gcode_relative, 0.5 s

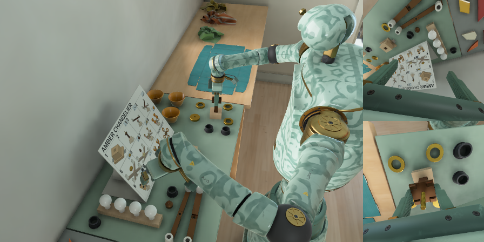R 442 -321 100, 0 0 -100, -14 99 0, 47. L 485 365 328, 36 -33 -87, 68 73 0, 110. Base. Camera 247 920 1047, 22 -72 -66, -96 -27 -3

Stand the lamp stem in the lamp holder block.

T1 G91 G1 X0.5 Y1.0 Z20.2 A0.0 B0.1 C-0.1 S37.3
